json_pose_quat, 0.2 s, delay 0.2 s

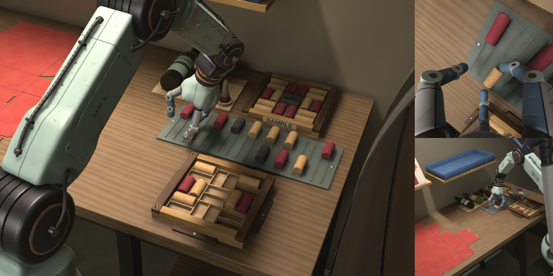R 562 -94 48, 6 34 -94, -15 -93 -34, 66, tips 0 -41 146, 36 20 147, -36 20 146. Base. Camera -543 -395 915, 76 17 -62, 24 -97 3
{"arm": {"position": [0.562, -0.094, 0.048], "rotation": [0.172, -0.982, 0.079, -0.016], "gripper": 0.066, "thumb": [0.000, -0.041, 0.146], "index": [0.036, 0.020, 0.147], "middle": [-0.036, 0.020, 0.146]}, "base": [0.000, 0.000, 0.000]}

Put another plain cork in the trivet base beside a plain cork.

{"arm": {"position": [0.562, -0.094, 0.039], "gripper": 0.052, "thumb": [0.000, -0.033, 0.145], "index": [0.027, 0.015, 0.145], "middle": [-0.027, 0.016, 0.145]}}
